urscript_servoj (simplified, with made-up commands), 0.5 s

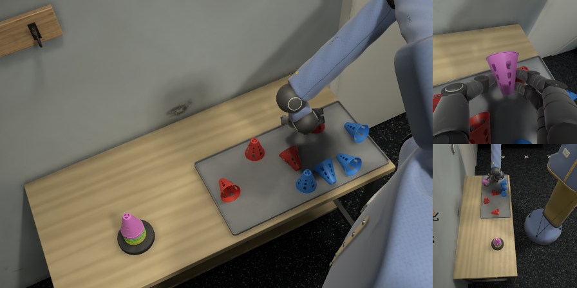R joints 73 60 -120 112 -73 -62 -66, 574 -584 121, 32 -58 -74, -80 -59 11, 38, tips 0 -31 176, 15 30 178, -15 30 178. Torso joints 892. Base. Camera 56 487 1570, 39 -45 -80, -82 -57 -8
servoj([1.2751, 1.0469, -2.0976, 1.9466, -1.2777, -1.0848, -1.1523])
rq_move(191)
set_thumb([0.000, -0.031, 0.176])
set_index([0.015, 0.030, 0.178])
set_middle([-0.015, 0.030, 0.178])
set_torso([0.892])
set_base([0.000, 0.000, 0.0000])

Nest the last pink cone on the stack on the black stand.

servoj([1.2788, 0.9967, -2.0712, 1.9526, -1.3932, -1.0525, -1.0392])
rq_move(216)
set_thumb([0.000, -0.022, 0.174])
set_index([0.015, 0.023, 0.176])
set_middle([-0.015, 0.025, 0.176])
set_base([0.000, 0.000, 0.0004])
